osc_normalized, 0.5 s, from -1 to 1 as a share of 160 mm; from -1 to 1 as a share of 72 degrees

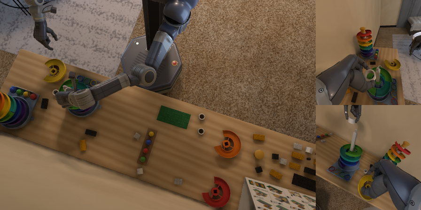R 431 -334 997, 2 27 -96, 97 23 8, 28, tips 15 17 124, 15 77 125, 6 44 74, -10 40 66, -22 39 59. L 620 -74 1087, -35 -31 -88, -70 72 2, 20, tips 16 -22 124, 15 -69 126, 7 -45 62, -10 -43 56, -22 -41 51. Base. Camera 685 457 2250, -19 -11 -98, -49 87 0

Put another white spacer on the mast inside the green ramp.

[0.000, -0.003, -0.001, 0.000, 0.000, 0.000, 0.42, 0.000, 0.000, 0.000, 0.000, 0.000, 0.000, 0.000, 0.000, 0.000, 0.000, 0.000, 0.000, 0.000, 0.000, 0.000, -0.058, -0.273, -0.040, 0.010, -0.002, 0.001, 0.90, 0.000, 0.000, 0.000, 0.000, 0.000, 0.000, 0.000, 0.000, 0.000, 0.000, 0.000, 0.000, 0.000, 0.000, 0.000, 0.000, 0.000, 0.000]
